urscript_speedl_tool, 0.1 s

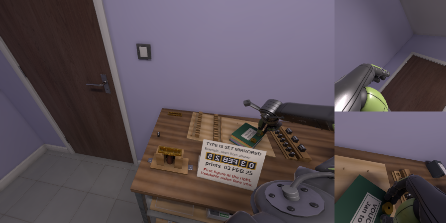R 491 502 506, 0 100 -1, 81 1 59, 29, tips 15 24 124, 24 68 125, 4 68 125, -10 40 64, -21 39 58. L -492 80 -24, 14 -12 98, 92 38 -8, 96, tips 15 12 123, 21 -106 124, 4 -106 125, -13 -107 122, -28 -104 102. Base. Head -33 36. Camera 573, 0 59 81, 100 0 0

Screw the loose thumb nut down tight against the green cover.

speedl(in_tool([-0.008, -0.002, 0.009, 0.01, -0.01, -1.19]), a=5) # right
rq_move(180) # right
set_thumb([-0.002, 0.010, -0.001]) # right
set_index([0.000, 0.000, 0.000]) # right
set_middle([0.000, 0.000, 0.000]) # right
set_ring([0.000, 0.000, 0.000]) # right
set_little([0.000, 0.000, 0.000]) # right
speedl(in_tool([0.000, 0.000, 0.000, 0.00, 0.00, 0.00]), a=5) # left
rq_move(0) # left
set_thumb([0.000, 0.000, 0.000]) # left
set_index([0.000, 0.000, 0.000]) # left
set_middle([0.000, 0.000, 0.000]) # left
set_ring([0.000, 0.000, 0.000]) # left
set_little([0.000, 0.000, 0.000]) # left
set_base([0.000, 0.000, 0.00])
set_head([0.00, 0.00])
